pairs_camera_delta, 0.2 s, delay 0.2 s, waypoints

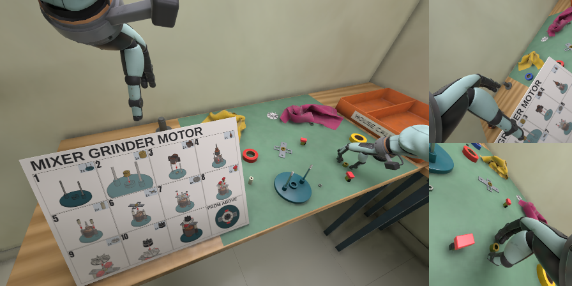R 482 73 653, -1 73 68, -53 -58 61, 27, tips 12 20 104, 20 59 106, 5 60 105. L -111 -74 282, -2 73 68, 10 68 -72, 81, tips 13 10 103, 18 -89 104, 3 -90 105. Base. Camera 509, 2 -73 -68

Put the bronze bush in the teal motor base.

R: grip=-6 thumb thumb_x=+0 thumb_y=+4 thumb_z=+0 index index_x=+0 index_y=-6 index_z=+0 middle middle_x=+0 middle_y=-5 middle_z=+0 | L: position x=+0 y=+0 z=+1 | base forward=+1 left=+0 turn_left=+0.0
